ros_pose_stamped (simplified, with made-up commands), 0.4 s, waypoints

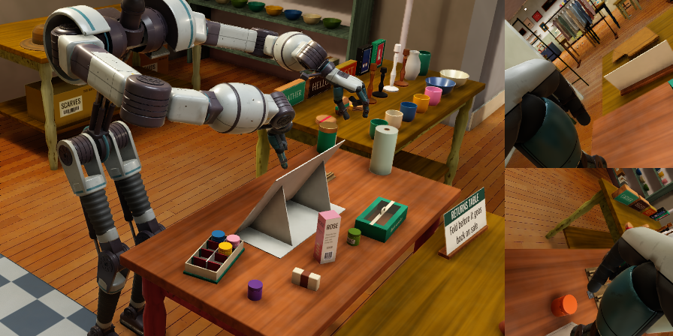R 592 178 150, 22 21 -95, -67 75 2, 31, tips 21 23 153, 22 94 155, 9 54 92. L 690 471 254, 30 17 -94, -93 -16 -32, 29, tips 21 -24 153, 22 -92 155, 9 -54 93. Base. Camera 1599 -1420 1039, -52 73 -44, 80 60 6
right_pose: {position: {x: 0.5921, y: 0.1785, z: 0.1501}, orientation: {x: -0.351, y: 0.924, z: 0.062, w: 0.140}}
right_gripper: {position: 0.0310}
right_thumb: {thumb_x: 0.0213, thumb_y: 0.0226, thumb_z: 0.1532}
right_index: {index_x: 0.0217, index_y: 0.0935, index_z: 0.1548}
right_middle: {middle_x: 0.0087, middle_y: 0.0544, middle_z: 0.0924}
left_pose: {position: {x: 0.6898, y: 0.4710, z: 0.2536}, orientation: {x: -0.758, y: 0.628, z: -0.061, w: 0.163}}
left_gripper: {position: 0.0287}
left_thumb: {thumb_x: 0.0212, thumb_y: -0.0242, thumb_z: 0.1534}
left_index: {index_x: 0.0216, index_y: -0.0922, index_z: 0.1547}
left_middle: {middle_x: 0.0088, middle_y: -0.0543, middle_z: 0.0931}
base: {forward: 0.0000, left: 0.0000, turn_left: 0.000}

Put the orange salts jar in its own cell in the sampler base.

right_pose: {position: {x: 0.5882, y: 0.2233, z: 0.1267}, orientation: {x: -0.485, y: 0.860, z: 0.090, w: 0.133}}
right_gripper: {position: 0.0313}
right_thumb: {thumb_x: 0.0214, thumb_y: 0.0228, thumb_z: 0.1532}
right_middle: {middle_x: 0.0087, middle_y: 0.0541, middle_z: 0.0922}
left_pose: {position: {x: 0.6897, y: 0.4710, z: 0.2530}, orientation: {x: -0.758, y: 0.629, z: -0.061, w: 0.163}}
left_thumb: {thumb_x: 0.0212, thumb_y: -0.0240, thumb_z: 0.1535}
left_index: {index_x: 0.0214, index_y: -0.0921, index_z: 0.1547}
left_middle: {middle_x: 0.0085, middle_y: -0.0546, middle_z: 0.0927}
base: {forward: 0.0000, left: -0.0001, turn_left: 0.000}
